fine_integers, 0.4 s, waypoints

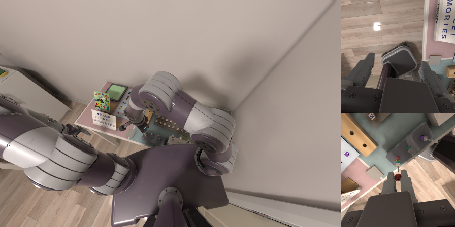R 302 115 182, 1 0 -100, -82 -57 -1, 14. L 262 445 235, 0 1 -100, 74 -68 0, 94. Base. Camera 7 -7 860, 49 -8 -87, -15 -99 0
30228,11510,18188,-27818,14539,-124,1440,26242,44536,23453,-28722,-12617,-100,9400,0,0,0

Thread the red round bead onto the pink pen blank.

30073,11770,17821,-27793,14519,-120,32,26246,44539,23450,-28725,-12620,-92,9400,10,-14,3
